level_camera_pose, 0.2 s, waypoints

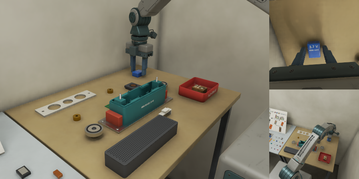R 25 316 905, 0 100 0, 77 0 -64, 48. Camera 1138, 1 41 91, 100 -2 0
R506579476500600500577500436048

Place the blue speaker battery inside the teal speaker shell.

R506579476500600500577500436025
